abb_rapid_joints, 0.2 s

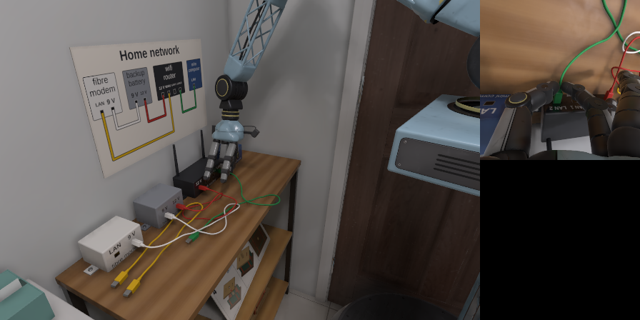R joints -1 52 10 103 8 30 -113, 686 145 41, -9 19 -98, -38 90 21, 0, tips 0 -13 176, 30 107 170, 0 11 178, -30 104 173. Torso joints 552. Camera 54 731 483, 63 -65 -43, -72 -69 -2
MoveAbsJ [-0.6,52.2,9.7,102.5,8.2,29.8,-113.2], vmax, fine, tool0;
g_MoveTo 0.2;
Set_thumb [0.0,-12.8,175.7];
Set_index [30.3,106.7,170.1];
Set_middle [0.0,10.7,178.0];
Set_ring [-30.3,104.0,172.8];
Set_torso [552.3];

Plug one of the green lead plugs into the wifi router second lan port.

MoveAbsJ [-0.8,52.5,9.7,101.3,8.1,30.1,-113.0], vmax, fine, tool0;
g_MoveTo 0.0;
Set_thumb [0.0,15.1,160.7];
Set_index [30.3,98.6,175.2];
Set_middle [0.0,-30.3,152.0];
Set_ring [-30.3,108.3,169.7];
